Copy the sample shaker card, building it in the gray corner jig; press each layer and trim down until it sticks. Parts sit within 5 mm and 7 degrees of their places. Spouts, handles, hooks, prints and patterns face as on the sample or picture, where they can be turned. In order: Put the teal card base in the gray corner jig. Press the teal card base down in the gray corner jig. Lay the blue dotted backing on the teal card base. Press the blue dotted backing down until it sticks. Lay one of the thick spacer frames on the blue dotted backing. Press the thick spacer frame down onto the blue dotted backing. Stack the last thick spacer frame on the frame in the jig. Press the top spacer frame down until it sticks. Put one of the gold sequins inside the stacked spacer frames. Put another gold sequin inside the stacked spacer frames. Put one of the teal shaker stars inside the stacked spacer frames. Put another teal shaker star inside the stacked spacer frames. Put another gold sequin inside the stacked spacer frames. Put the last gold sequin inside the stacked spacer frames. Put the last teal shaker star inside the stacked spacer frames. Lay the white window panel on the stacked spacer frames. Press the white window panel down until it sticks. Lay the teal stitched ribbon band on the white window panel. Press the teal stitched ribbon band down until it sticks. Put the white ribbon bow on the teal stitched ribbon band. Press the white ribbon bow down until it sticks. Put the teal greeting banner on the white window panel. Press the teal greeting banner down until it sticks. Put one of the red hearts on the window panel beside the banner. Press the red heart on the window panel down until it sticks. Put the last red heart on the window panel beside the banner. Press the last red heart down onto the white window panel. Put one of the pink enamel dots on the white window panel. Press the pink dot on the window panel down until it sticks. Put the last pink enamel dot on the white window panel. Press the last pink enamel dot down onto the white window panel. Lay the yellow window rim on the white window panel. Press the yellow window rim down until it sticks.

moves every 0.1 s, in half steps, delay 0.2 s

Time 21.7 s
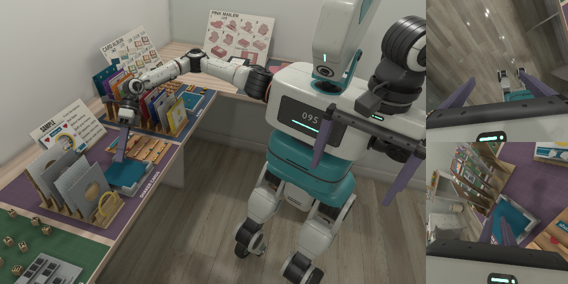C539 R424674434486568428481569570020e487623534 L568602346500600500425500566128e639556358

R485486483491486531500
R485484483493486534500
R485484485493486534500
R485486485491486533500
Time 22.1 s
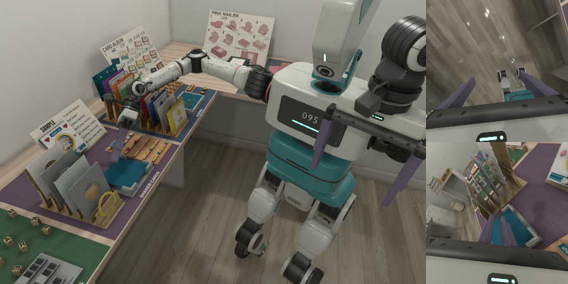C539 R421671430478559422457566562020e488624535 L568602346500600500425500566128e639556358

R483486485491486533500
R483484483493486534500
R485484483493484534500
R485484483491484533500
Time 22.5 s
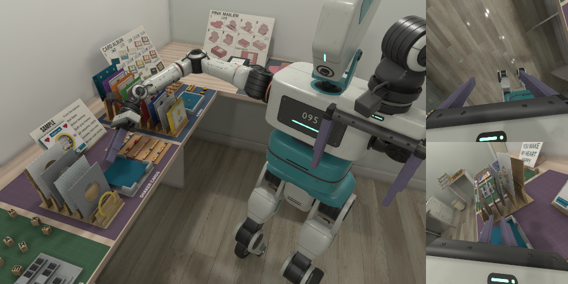C539 R418668426473548417435555553020e488624535 L568602346500600500425500566128e639556358

R485484483491486533500
R485484483493486534500
R485484483493486534500
R487488487494488528500
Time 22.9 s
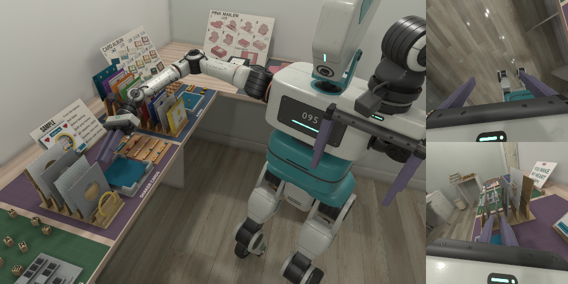C539 R414664423472536411418539541020e486623533 L568602346500600500425500566128e639556358

R491490491494490522500
R495494494497494514500
hold
hold
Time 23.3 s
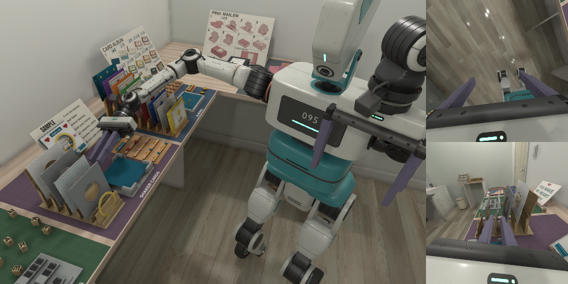C539 R411662420474527407408523532020e483621529 L568602346500600500425500566128e639556358

hold
R495502488
R490504473
R491506469
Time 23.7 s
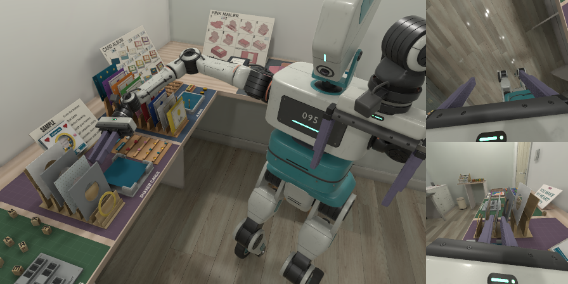C539 R411661419474525407407521531020e483621529 L568602346500600500425500566128e639556358

R492504473e484498479
R495502484e489502487
Re494500495
hold
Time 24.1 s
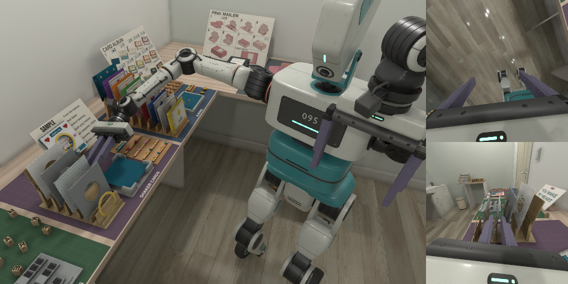C539 R409663413475526407407521531020e479619523 L568603346500600500425500566128e638557358

R500500500500500500480
hold
R500500500
hold
hold
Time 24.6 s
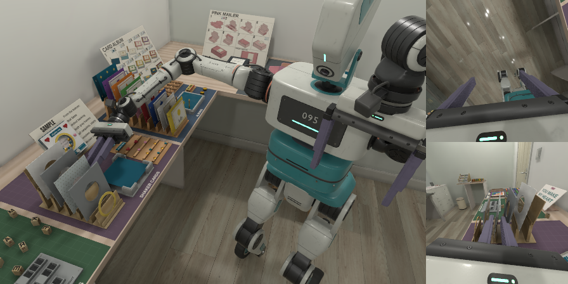C539 R409662413475526407407521531020e479619523 L568602346500600500425500566128e639557358

hold
R500496502
R503484514502500500500
R507472531504498498500
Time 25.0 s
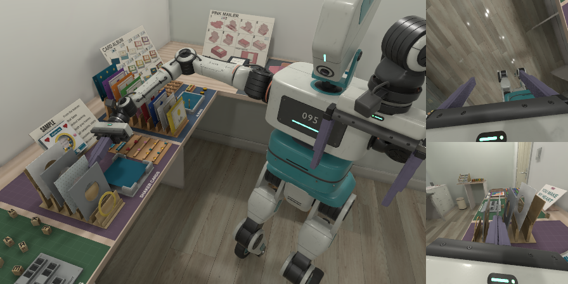C539 R409662413475526407407521531001e479619523 L568602346500600500425500566128e639557358

R514468551510496497500
R518472568516496495500
R521474580519496494500e540518548 Le502500500
R524472590523496492500e539512541
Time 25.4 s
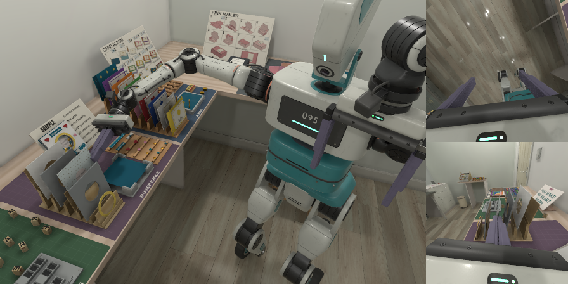C539 R411657419476530407407521531001e483621529 L568602346500600500425500566128e638557358

R528472599525496488500
R524472592521498486500
R522486568516502479500
R517498536508508473500
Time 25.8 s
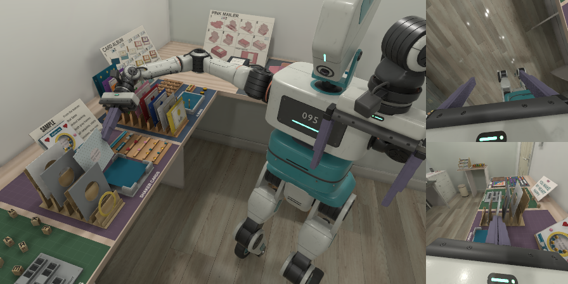C539 R416651438480545413408521532001e492625538 L568602346500600500425500566128e639556358

R513506513503512468500
R510510501499514466500
R510512495499516468500
R510512495499518468500
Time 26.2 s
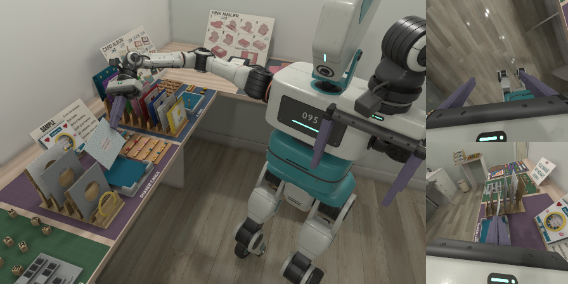C539 R420649448485554417415536539001e494625541 L568602346500600500425500566128e639556358

R508512495497518468500
R508512495497516468500
R508514495497516468500
R508512495497518468500
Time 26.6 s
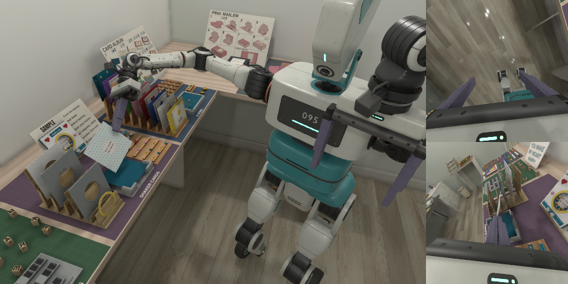C539 R422652447489556418433556548001e494624540 L568602346500600500425500566128e639556358

R508512495499518468500
R508512495499516468500
R508512497497516468500
R508512497497518468500
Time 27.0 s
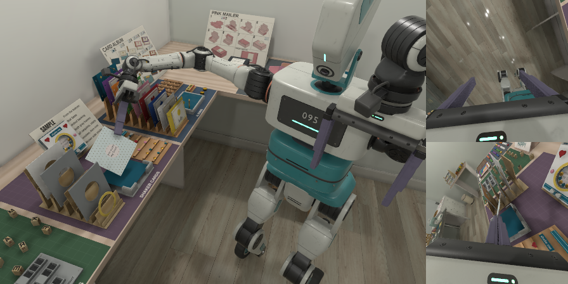C539 R424655446492557418456571554001e493623540 L568602346500600500425500566128e639556358

R508512495497518468500
R508512495499516468500
R508512495499516468500
R508512497497518468500
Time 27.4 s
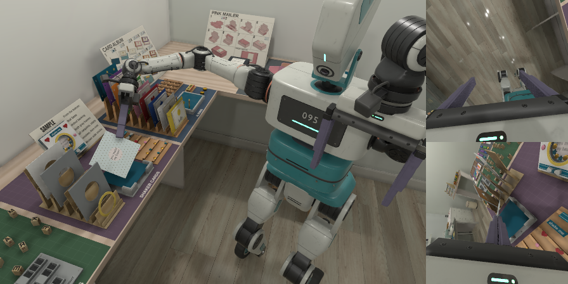C539 R425657445495557418482581556001e493623540 L568602346500600500425500566128e639556358

R508512497497516470500
R508510497498514476500
R504506496499510484500
R502504500499504492500
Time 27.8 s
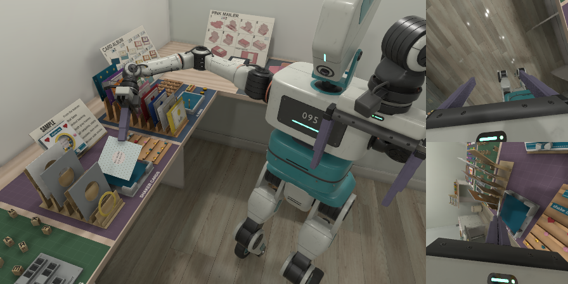C539 R427660444499556417509583555001e492622539 L568602346500600500425500566128e639556358

hold
R500500500
hold
hold
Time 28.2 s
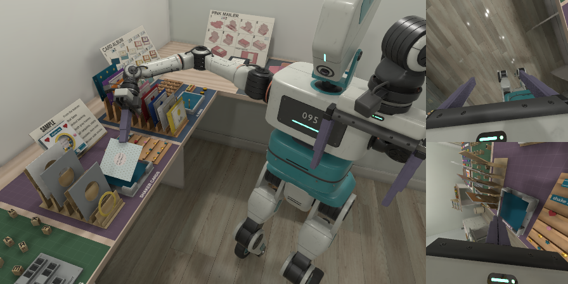C539 R428661444499555417519582554001e493622539 L568602346500600500425500566128e639556358

R500500500500496498500
R500502500498492496500
R500516500498494496500
R500530498
R500530496
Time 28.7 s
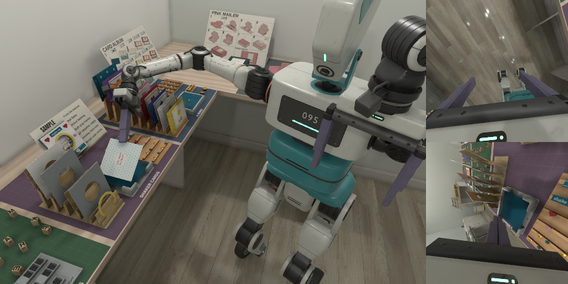C539 R428661444503555416518582554001e491622538 L568602346500600500425500566128e639556358

R498526496
R498518496
R498510496
hold
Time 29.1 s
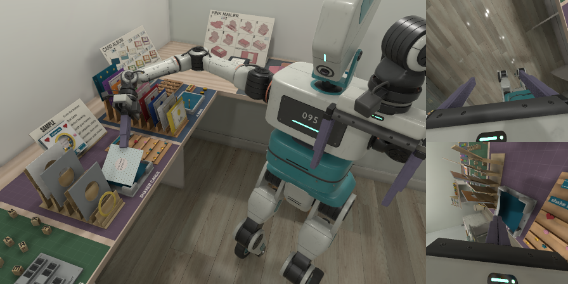C539 R428667443504554416518582554001e490622537 L568602346500600500425500566128e639556358

hold
R500500500
hold
R500500500500500500519
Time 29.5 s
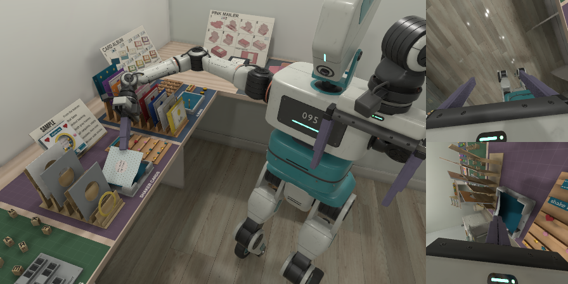C539 R428668443504554416518582554001e489622536 L568602346500600500425500566128e639556358

hold
hold
hold
R500502500
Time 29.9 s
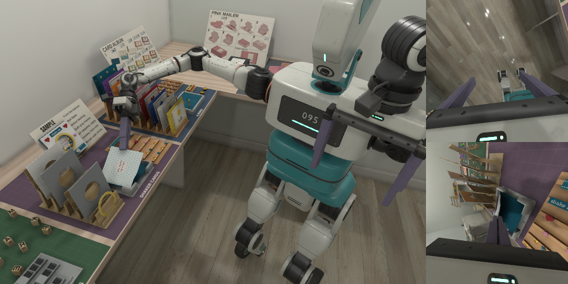C539 R428668443504554416518582554013e490622536 L568602346500600500425500566128e639556358

R502510504504500500500
R501520508508502499500
R503526510512502497500
R505532512514502497500
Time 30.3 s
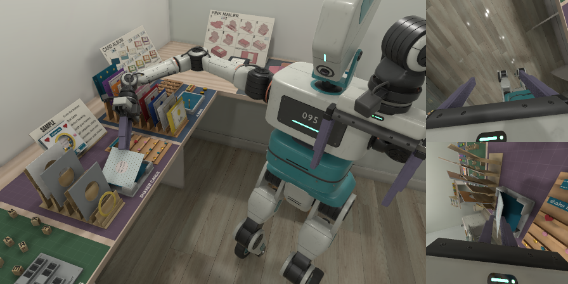C539 R428669443504556417518581555020e490622536 L568602346500600500425500566128e639556358

R503534510514502499500
R503532508512504499500
R503528506510502497500
R501524506510502499500
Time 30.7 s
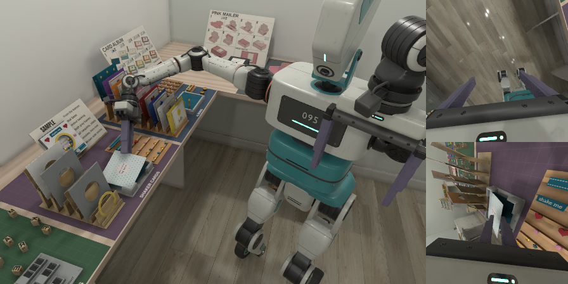C539 R428676445503563423520575562020e489621536 L568602346500600500425500566128e639556358

R501518506
R501512508e504506500
R503510510e508508503
R503506510
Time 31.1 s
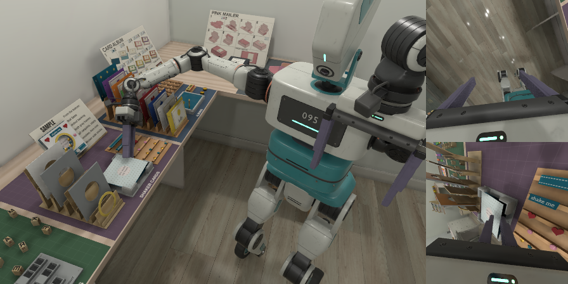C539 R429681447503568427522571567020e489621536 L568602346500600500425500566128e639556358

R503500508
R505496506502500498500
R514488501510500495500
R519486492517500493500
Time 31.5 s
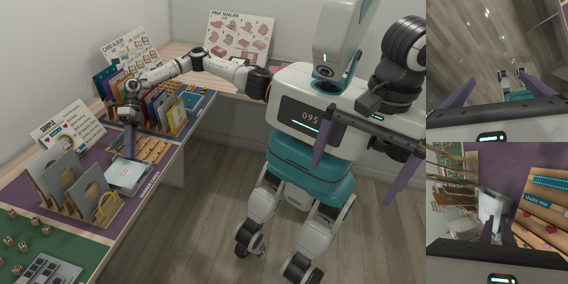C539 R430682449503568427522571567020e490622537 L568602346500600500425500566128e639556358

R505490466516500495500
R489498447514500495500
R486502459
R494504481
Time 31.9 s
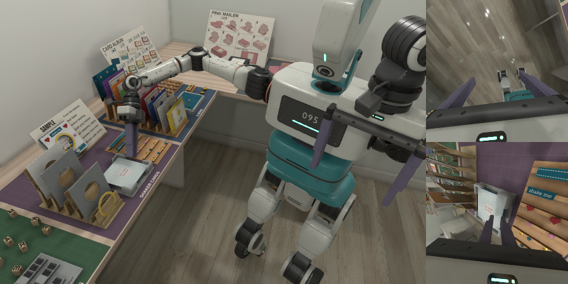C539 R432680446505575434524563573020e488622535 L568602346500600500425500566128e639557358

hold
hold
hold
R500504500
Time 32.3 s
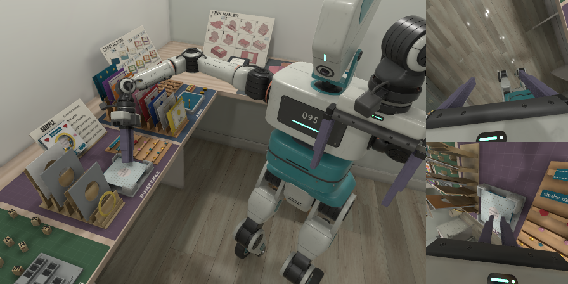C539 R430681440506577436526560576020e484621530 L568602346500600500425500566128e639556358

R500508500
R500514500
R500516500
R500514500502500500500
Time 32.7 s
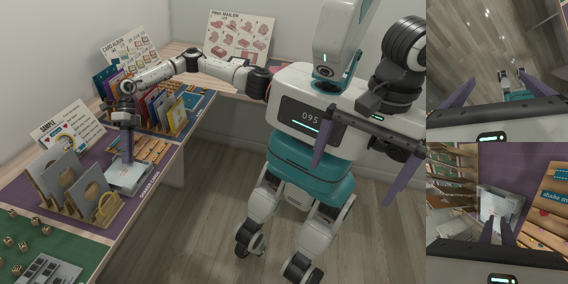C539 R430682440506577436525561575020e484621530 L568602346500600500425500566128e639557358

hold
hold
R500498500
R500486500500498500500
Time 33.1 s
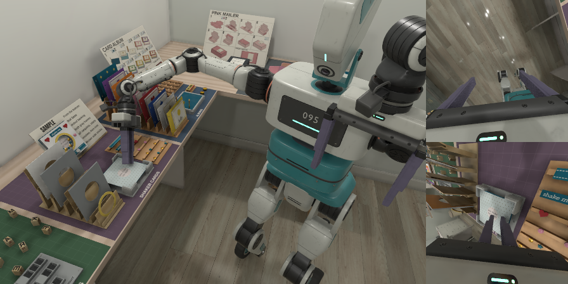C539 R430682440506577436525561575019e484621530 L568602346500600500425500566128e639556358

R499482494497496510500
R495484488494492520500
R493488483494488526500
R494490481493486532500
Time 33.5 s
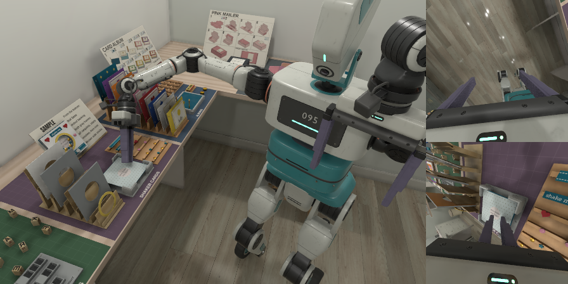C539 R430680439503577436520562575020e484621531 L568602346500600500425500566128e639557358

R494490481493486534500
R494488481491486533500
R494486479491486533500
R494488481491486533500
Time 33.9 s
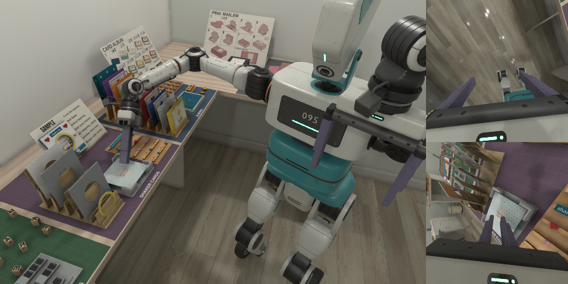C539 R428677435493573432497568573020e487621533 L568602346500600500425500566128e639557358

R492488481493486534500
R492488481493486532500
R494488481491486531500
R494488481491486533500
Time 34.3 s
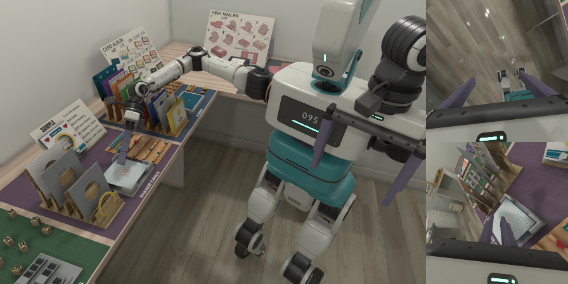C539 R427674431483565426472568567020e489621536 L568602346500600500425500566128e639557358

R494488479491484533500
R494488479491486533500
R492488481493486534500
R494488481493486534500
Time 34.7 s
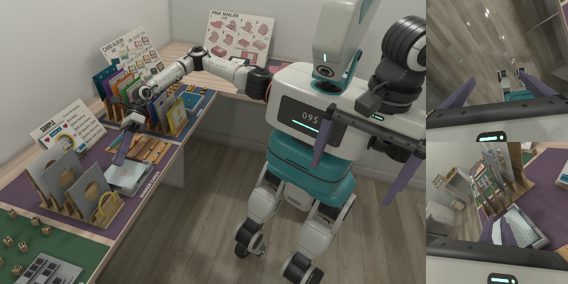C539 R425672427476555420448562558020e490622537 L568602346500600500425500566128e639556358

R492486479491486533500
R494488479491484533500
R494488481493484534500
R494488481493486534500
